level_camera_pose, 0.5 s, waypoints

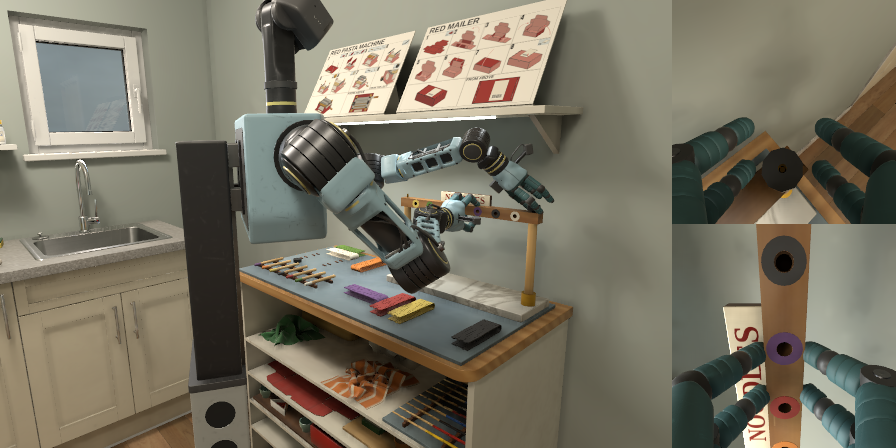R 373 221 1237, 70 -1 71, 1 100 1, 21, tips 19 -18 131, 19 19 131, -19 19 131, -19 -18 130. L 508 181 1117, 75 66 0, 0 0 -100, 43, tips 19 30 131, 19 -29 131, -19 -30 131, -19 30 131. Base. Camera 1368, 0 20 98, 100 2 0
R593555559570499571501600501021t500500500i500500500m500500500r500500500 L627545529575566500500500400043t500500500i500500500m500500500r500500500 B500500500

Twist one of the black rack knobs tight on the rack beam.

R594556559570499571501600500006t500530485i500455468m500455469r500546459 L627545530567565537549500413042t500499500i500501500m500501501r500498500
